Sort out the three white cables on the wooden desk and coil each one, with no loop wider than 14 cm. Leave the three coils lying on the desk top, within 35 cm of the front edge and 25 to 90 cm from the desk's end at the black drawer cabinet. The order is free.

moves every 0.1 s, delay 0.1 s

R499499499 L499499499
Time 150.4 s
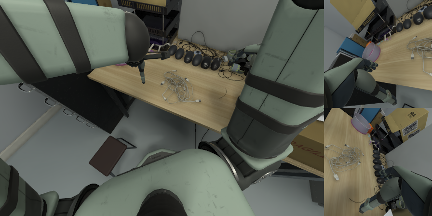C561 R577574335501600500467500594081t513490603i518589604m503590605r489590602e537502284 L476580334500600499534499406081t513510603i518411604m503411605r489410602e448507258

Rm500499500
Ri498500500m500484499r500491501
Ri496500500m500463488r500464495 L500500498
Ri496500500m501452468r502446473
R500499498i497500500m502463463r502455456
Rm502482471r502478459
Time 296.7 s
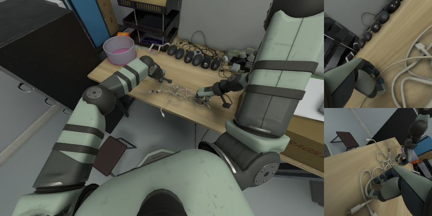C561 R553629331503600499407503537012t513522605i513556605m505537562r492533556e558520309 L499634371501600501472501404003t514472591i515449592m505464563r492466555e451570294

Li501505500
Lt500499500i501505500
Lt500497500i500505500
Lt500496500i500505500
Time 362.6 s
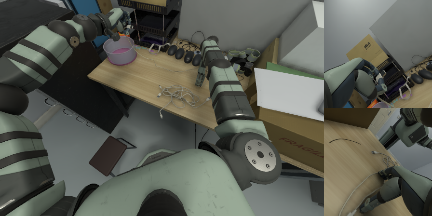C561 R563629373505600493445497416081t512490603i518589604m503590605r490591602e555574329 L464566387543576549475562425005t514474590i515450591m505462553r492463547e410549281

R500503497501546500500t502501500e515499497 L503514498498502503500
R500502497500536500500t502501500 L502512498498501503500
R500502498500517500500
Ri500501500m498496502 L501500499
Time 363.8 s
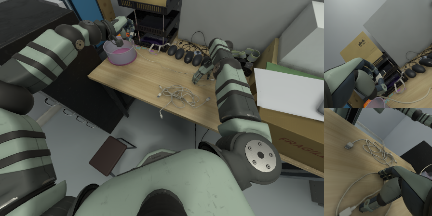C561 R563629372499600492409496460081t513490603i518590604m503589606r489590603e560572329 L466571387540580545471558424005t514474590i515450591m505462553r492463547e411550282

Rt500501500r501500500
Rt500502500
Rm499498501
Rt500502501i500499500
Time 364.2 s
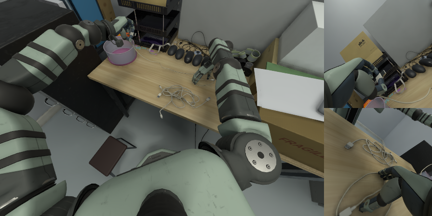C561 R563629372500600492409497460081t513490603i518590604m503589605r489590602e560572329 L466572387540580545471558424005t514474590i515450591m505462553r492463547e411550282

Rt500503501m499498501r501499500
Rt500504501
hold
hold
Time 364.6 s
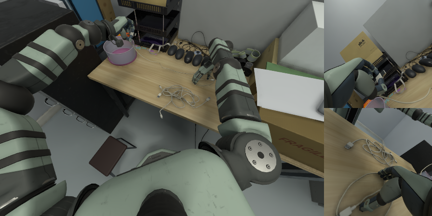C561 R563629372500600492409497460081t513491603i518589604m503589605r490590602e560572329 L466572387540580545471558424005t514474590i515450591m505462553r492463547e411550282

Rt500504500
Rt500503500m499498501r500499500
Rt500501499
Rt500502500
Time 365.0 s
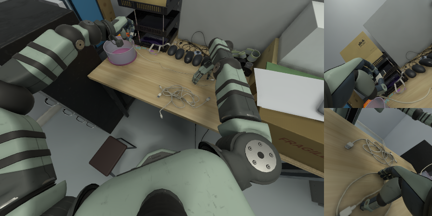C561 R563629372500600492408497460081t513493603i518589604m503590605r490590602e560572329 L466572387540580545471558424005t514474590i515450591m505462553r492463547e411550282

hold
Rt500502501
hold
hold
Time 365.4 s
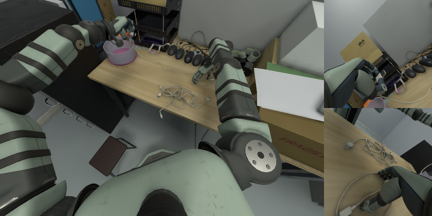C561 R563629372500600492408497460081t513493603i518589604m503589605r490590602e560572329 L466572387540580545471558424005t514474590i515450591m505462553r492463547e411550282

hold
Rm499499501
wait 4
Rr499500500
hold
hold
Rm499499500
hold
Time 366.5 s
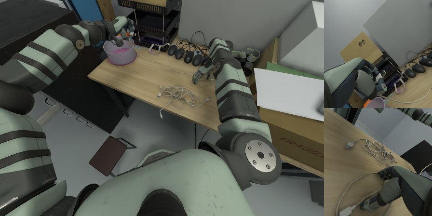C561 R563629372500600492408497460081t513493603i518589604m503590605r489590602e560572329 L466572387540580545471558424005t514474590i515450591m505462553r492463547e411550282

Rr500500501
hold
hold
hold
Rt499502500
Rr500500499
Rm499499501
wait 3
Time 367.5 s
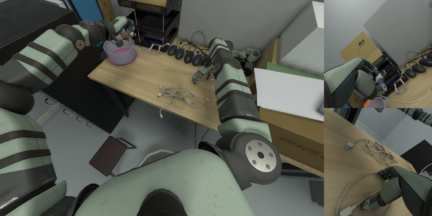C561 R563629372500600492408497460081t513493603i518589604m503590605r489590602e560572329 L466572387540580545471558424005t514474590i515450591m505462553r492463547e411550282

hold
hold
hold
hold
Rr500499501
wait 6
Rt500502501
hold
hold
hold
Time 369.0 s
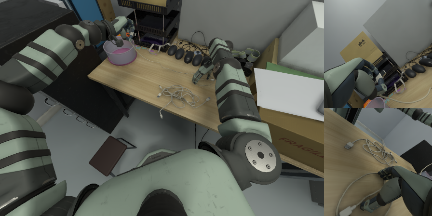C561 R563629372500600492408497460081t513493603i518589604m503590605r489590602e560572329 L466572387540580545471558424005t514474590i515450591m505462553r492463547e411550282

hold
hold
Rr500500499
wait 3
Rr500500501
Rm499499500
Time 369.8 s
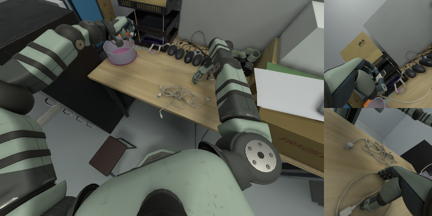C561 R563629372500600492408497460081t513493603i518589604m503590605r489590602e560572329 L466572387540580545471558424005t514474590i515450591m505462553r492463547e411550282

Rt500501500
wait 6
Rr500500499
hold
Rm499499501
hold
Ri499498500
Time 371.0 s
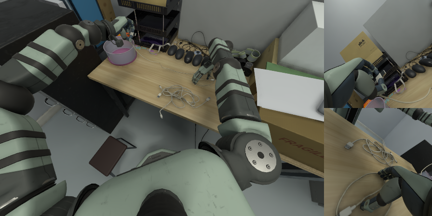C561 R563629372500600492408497460081t513493603i517587604m503590605r489590602e559572329 L466572387540580545471558424005t514474590i515450591m505462553r492463547e411550282

Rr500500501
Ri500500501
hold
Ri501502500
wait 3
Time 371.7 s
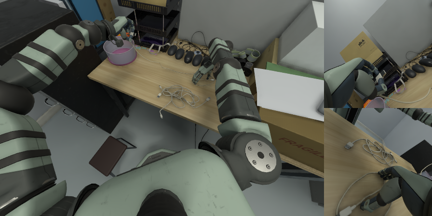C561 R563629372500600492408497460081t513493603i518589604m503590605r490590602e560572329 L466572387540580545471558424005t514474590i515450591m505462553r492463547e411550282

Rm499500501
hold
Rr500499500
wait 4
Li502508495
Rm499500500
hold
hold
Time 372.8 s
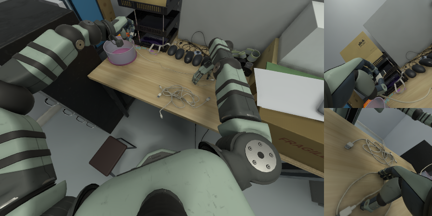C561 R563629372500600492408497460081t513493603i518589604m503590605r490590602e560572329 L466572387540580545471558424005t514474590i516450591m505462553r492463547e411550282

hold
hold
Rr500499500
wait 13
Rr500499501
hold
hold
hold
hold
hold
Rt499502500 Lt502493497i501507496
hold
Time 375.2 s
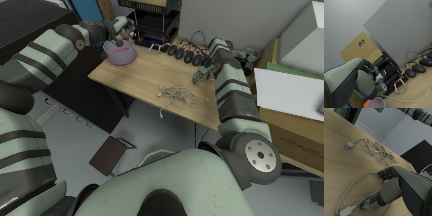C561 R563629372500600492408497460081t513493603i518589604m503590605r490590602e560572329 L466572387540580545471558424005t514474590i516450591m505462553r492463547e411550282

Rr500499500
hold
hold
hold
